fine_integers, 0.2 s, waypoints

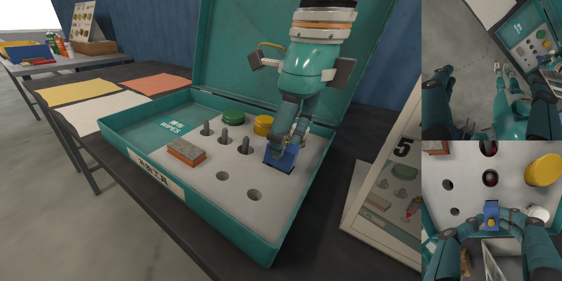R 417 -149 74, 1 2 -100, 70 -71 0, 21, tips 0 -20 145, 12 19 147, -12 18 147. L 474 233 484, 0 0 -100, 0 -100 0, 126, tips 0 75 145, 12 -74 147, -12 -74 147. Base. Head -6 34. Camera 196 -9 240, 82 -8 -56, -10 -100 0
41662,-14890,7351,-28988,-11870,-276,2135,0,-1999,14527,1151,1856,14662,-1152,1836,14683,47360,23340,48422,31392,19,-15,12610,0,7514,14544,1151,-7407,14654,-1152,-7407,14654,0,0,0,-999,5990

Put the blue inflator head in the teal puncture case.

41662,-14891,7051,-28988,-11871,-273,685,0,-943,14168,1151,1069,14435,-1152,972,14409,47366,23342,48408,31392,18,-16,12610,0,7514,14544,1152,-7407,14654,-1152,-7407,14654,-2,19,0,-1010,5980
